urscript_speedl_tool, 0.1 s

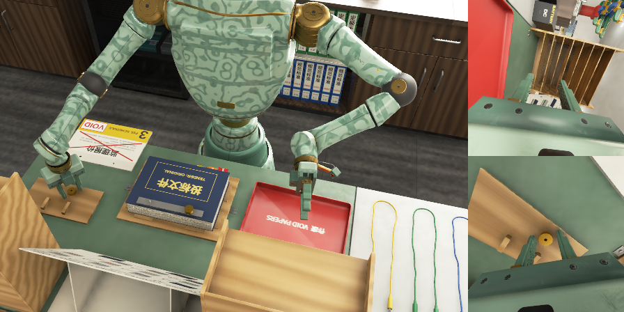R -503 1125 850, -1 100 1, 81 0 59, 40. L 189 1003 689, -10 20 -98, -3 -98 -20, 50. Base. Camera 1147, 0 75 66, 100 0 0

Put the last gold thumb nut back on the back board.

speedl(in_tool([0.000, 0.000, 0.000, 0.00, 0.00, 0.00]), a=5) # right
rq_move(254) # right
speedl(in_tool([0.000, 0.000, 0.000, 0.00, 0.00, 0.00]), a=5) # left
rq_move(139) # left
set_base([0.000, 0.000, 0.00])
